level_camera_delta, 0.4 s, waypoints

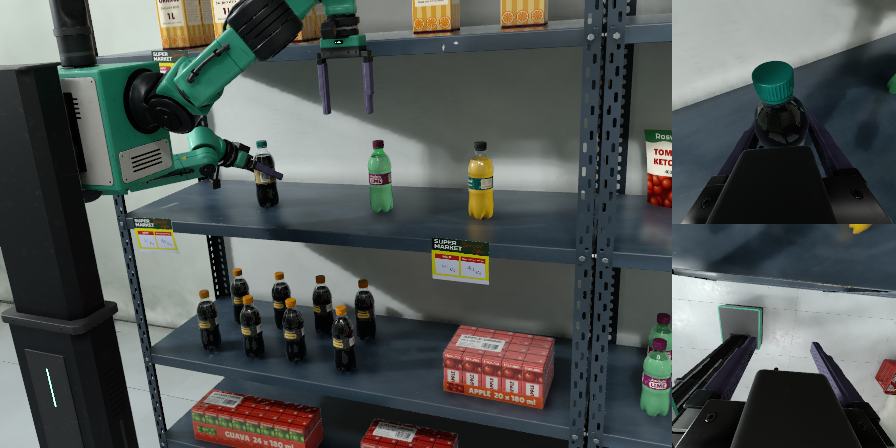R 9 181 1309, 0 100 0, 91 0 -41, 80. L -211 402 1736, 62 53 58, 68 0 -73, 63. Camera 1348, -2 31 95, 100 8 0

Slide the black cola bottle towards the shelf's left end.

R500500500500500500500 L500500500500500501490
